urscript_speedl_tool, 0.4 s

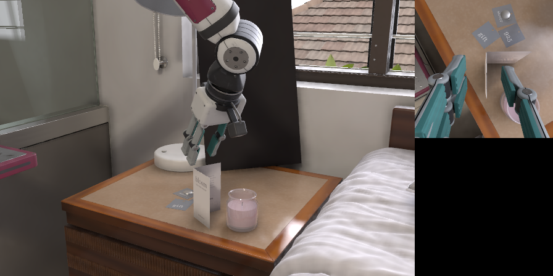R -12 268 861, -26 85 46, 87 0 50, 40. Camera 434, 0 27 96, 100 0 0

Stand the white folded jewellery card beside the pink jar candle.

speedl(in_tool([0.015, -0.111, -0.137, 0.00, -0.01, 0.00]), a=5)
rq_move(161)
